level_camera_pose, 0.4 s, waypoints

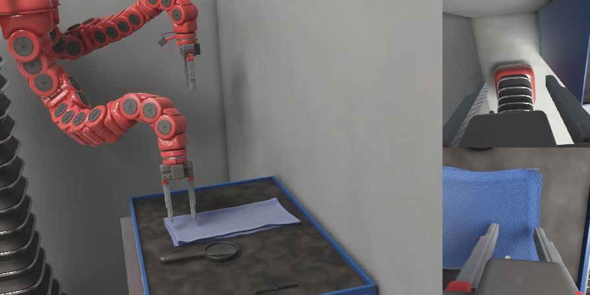R -146 594 1315, 5 97 -25, -98 0 -20, 48. L -131 353 1843, 0 100 0, 22 0 -98, 80. Camera 638, -2 30 95, 100 7 0
R464649579505597475402500480048 L467588711500600500522500402080

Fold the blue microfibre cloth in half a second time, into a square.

R463655575506597475403500476048
